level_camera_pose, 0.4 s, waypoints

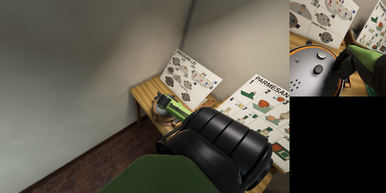R 205 700 370, 1 100 1, 97 -1 25, 20, tips 14 28 124, 24 64 126, 6 62 125, -10 43 55. Base. Head -37 54. Camera 784, 0 81 58, 100 0 0
R551675343501600501597499525020t500500500i500500500m500500500r500500500 B500500500 E500500

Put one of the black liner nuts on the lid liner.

R551675343500600500567500574033t500493500i500507500m500508500r500498505
